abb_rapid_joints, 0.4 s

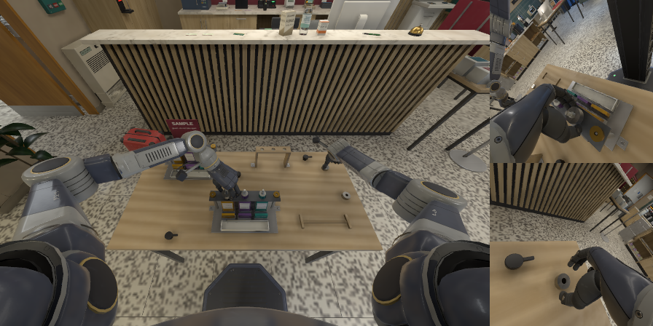R joints 44 66 -99 46 39 -49 73, 632 -433 44, 0 1 -100, 71 -71 0, 54, tips 15 12 124, 24 81 125, 6 81 125, -10 40 66, -21 39 59. L joints 38 74 -100 85 112 -69 -79, 406 71 151, 0 0 -100, 49 87 0, 38, tips 15 -20 125, 24 -72 126, 7 -74 126, -10 -43 56, -22 -42 51. Torso joints 646. Base. Head 0 52. Camera 110 0 720, 61 0 -79, 0 -100 0
T_ROB_R: MoveAbsJ [44.3,65.6,-99.0,46.5,39.0,-48.7,72.8], vmax, fine, tool0;
T_ROB_R: g_MoveTo 53.9;
T_ROB_R: Set_thumb [15.0,12.4,124.0];
T_ROB_R: Set_index [23.8,81.1,125.2];
T_ROB_R: Set_middle [6.5,81.4,125.0];
T_ROB_R: Set_ring [-9.8,40.3,65.9];
T_ROB_R: Set_little [-21.1,39.5,59.3];
T_ROB_L: MoveAbsJ [37.5,74.4,-99.6,85.3,111.7,-69.0,-79.2], vmax, fine, tool0;
T_ROB_L: g_MoveTo 37.6;
T_ROB_L: Set_thumb [15.1,-20.4,124.5];
T_ROB_L: Set_index [24.4,-72.4,125.5];
T_ROB_L: Set_middle [6.7,-73.5,126.0];
T_ROB_L: Set_ring [-10.0,-42.6,56.1];
T_ROB_L: Set_little [-21.8,-41.8,51.1];
Set_torso [646.0];
Set_base [0.0,0.0,0.0];
Set_head [0.1,52.0];

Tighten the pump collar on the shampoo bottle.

T_ROB_R: MoveAbsJ [44.2,65.7,-98.9,46.3,39.1,-48.7,72.8], vmax, fine, tool0;
T_ROB_R: Set_thumb [15.1,12.4,124.0];
T_ROB_R: Set_index [23.8,81.2,125.2];
T_ROB_R: Set_ring [-9.8,40.4,65.2];
T_ROB_R: Set_little [-21.6,39.4,58.6];
T_ROB_L: MoveAbsJ [48.9,78.3,-108.8,103.8,90.2,-40.9,-28.2], vmax, fine, tool0;
T_ROB_L: g_MoveTo 36.4;
T_ROB_L: Set_thumb [15.0,-21.4,124.5];
T_ROB_L: Set_index [23.4,-72.4,125.5];
T_ROB_L: Set_middle [6.7,-72.4,124.9];
T_ROB_L: Set_ring [-9.9,-41.2,62.7];
T_ROB_L: Set_little [-22.0,-40.4,56.9];
Set_base [-0.1,0.1,0.0];
